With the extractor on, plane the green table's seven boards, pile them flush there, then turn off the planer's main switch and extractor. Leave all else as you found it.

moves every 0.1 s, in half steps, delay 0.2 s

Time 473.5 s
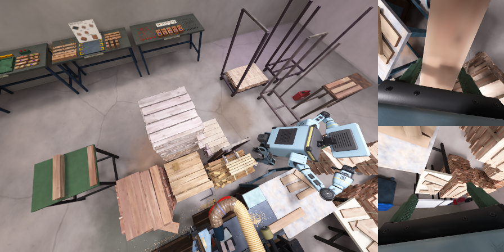C567 R910848252552579467553500585110e830827217 L946901349474591467555542572075e958863444

hold
hold
R482512481500496503492
R463526460502490504500
R444536442500484506500
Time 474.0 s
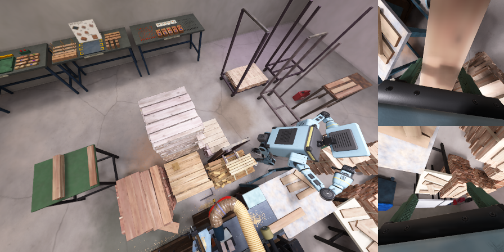C567 R910848252552579467553500585110e828828217 L946901350474591467555542572075e958863444

R436542434502482507500
R434546430500482508500
R434546430500482508500
R434546430502480510500
R434544430502480510500
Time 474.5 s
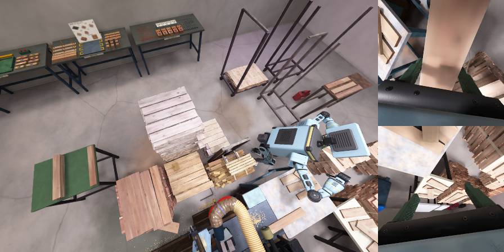C567 R895859235551582475539503592102e802845213 L946901349474591466555542572075e958863444

R434544430500482508500
R433546428500482508500
R431546430500482508500
R433544431500480508500
R434544430500480508500e451528531 Le500502500
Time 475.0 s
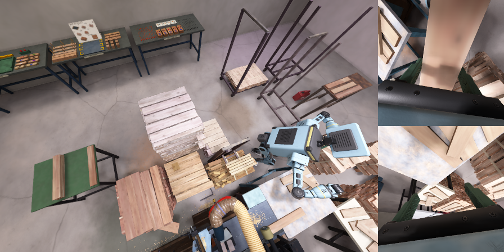C567 R877871216548586485522504597102e779857221 L946901349474591466555542572075e958863444

R433546428500480508500e460524528
R433546428500482508500e471518525
R433546428500482508500e477514519
R433544428500480508500
R433546428500480508500
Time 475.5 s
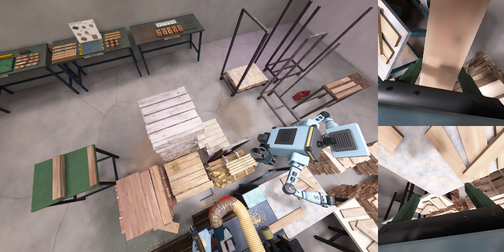C567 R859884197544590494504504600102e768863228 L946900349474591466555542572075e958864444

R434544430500482508500
R433544428500482508500
R433544428500482508500
R434544430500480508500
R434544430500480508500e522498485
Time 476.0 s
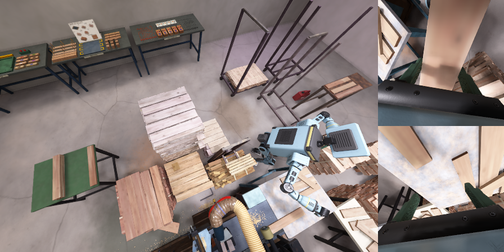C567 R840896177537593502486503599102e767863229 L946901349474591466555542572075e958864444

R433544428500482508500e530498479
R433546428500482508500
R438542431497482509500
R449536444499484507500
R463526457499488504500
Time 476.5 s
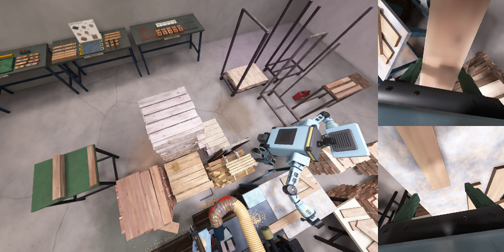C567 R822908158529595509469500595102e776861223 L946900349474591466555542572075e959864444

R481512477
R496504493
R501500499499500501500
hold
hold
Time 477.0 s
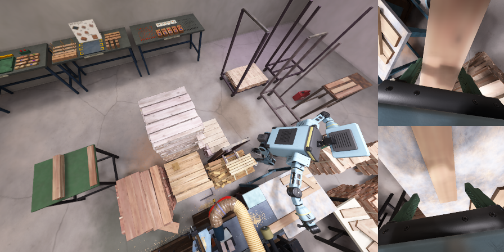C567 R815913151526596510462500593102e781860220 L946901349474591467555542572075e959864444

hold
R471514492497500509500
R444530483495500514500
R429540477493500519500
R420544474491500522500
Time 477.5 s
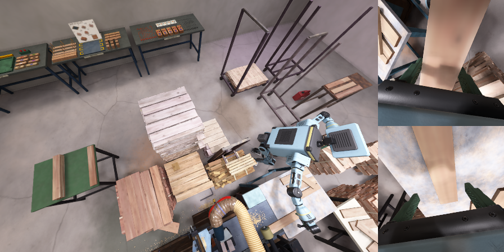C567 R811915150522597509462500593102e781861220 L946901350474591467555542572075e959864444

R417544474489500523500
R420544474491500522500
R440544479493500516500
R463544487495500511500
R481542493
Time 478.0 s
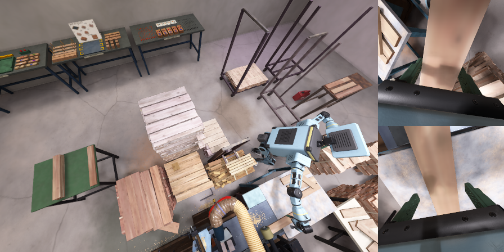C567 R790926143503600502462500593102e784862218 L946901350474591467555542572075e959864444

R496540499
R500524500
hold
hold
R500500500500502500460
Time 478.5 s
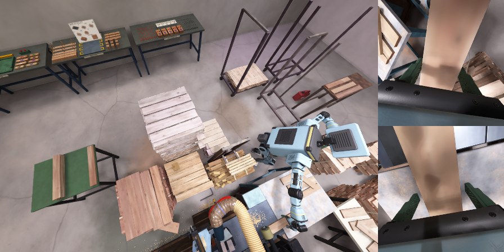C567 R787935142500600500462500593102e786864217 L946901349474591467555542572075e959864444

R500500500500500500460
R500500500500500500460
R500500500500500500460
R500500500500500500490
R500500500500500500490
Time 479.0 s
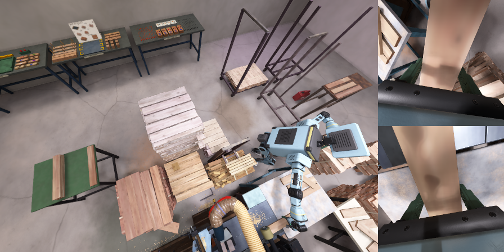C567 R787935142499600500463500593076e786864217 L946901349474591467555542572075e959864444

R504500501500500500490
R524498509
R544496517
R556490522
R559482525
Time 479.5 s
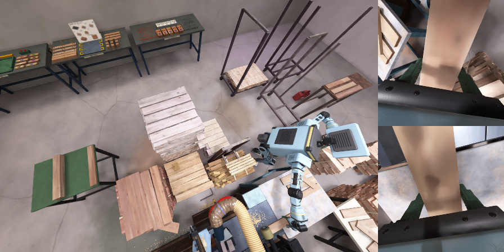C567 R790935143499600500463500593076e783863219 L946901349474591467555542572075e959864444

R562460525
R562436525
R563422526
R563420529500502500500
R570428536500506500500
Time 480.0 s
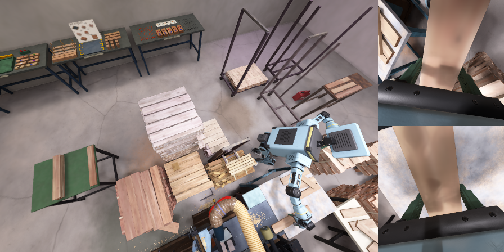C567 R806925150499600500463500593076e778861221 L946901349474591467555542572075e959864444

R578440543501512499500
R584458551501516499500
R587472557500520500500
R588482561500524500500
R588486564501526499500
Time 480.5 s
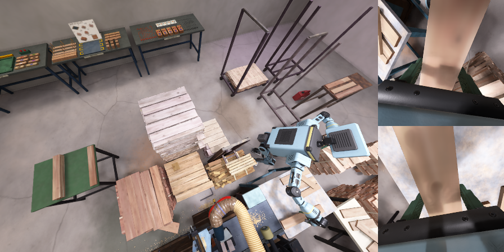C567 R827910161499600499473500596076e779860221 L946901349474591467555542572075e959864444

R590488565501526499500
R588490564500524500500e532494483
R588490564500524500500e539488482 Le500496503
R588488564501526499500e545484482 Le500498503
R588488564501526499500
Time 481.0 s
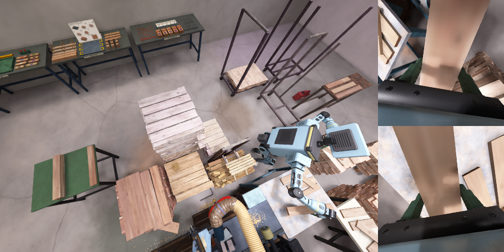C567 R851906178499600499497501600076e787858217 L946900349474591467555542572075e958863444

R587488562500524500500
R584490565500524500500
R583488570501524499500e559484484 Le500498500
R576488580506522497500e555486488
R564488587510520495500e545488493
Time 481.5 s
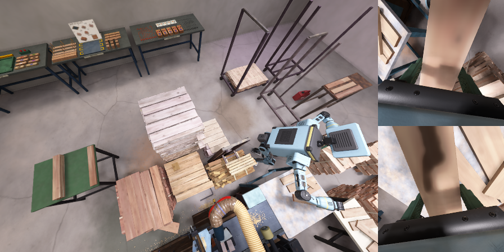C567 R874904196499600500522500598076e802855212 L946901349474591467555542572075e958863444

R552492596513518495500e535492495
R543492603515514492500e528494496
R529494609518510492500e516498498
R518496613522506491500e506500500
R508498612524504489500e500504500
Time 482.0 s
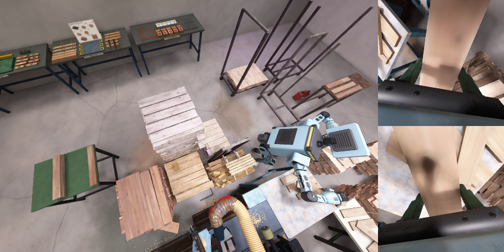C567 R890902221505599510538489592076e811853211 L946900349474591467555542572075e958863444

R503496613524504489500e497504500
R502496612524504489500e500504500
R502496609524504489500e503504500
R501496589521502492500
R501496566515502492500
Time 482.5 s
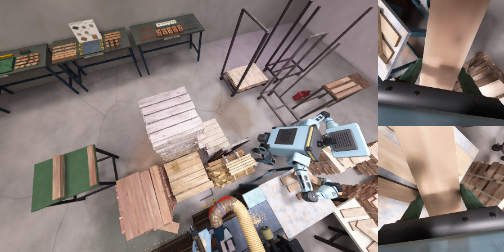C567 R892902251514594530541467585076e811854211 L946901349474591467555542572075e958863444

R500498535
hold
hold
hold
hold
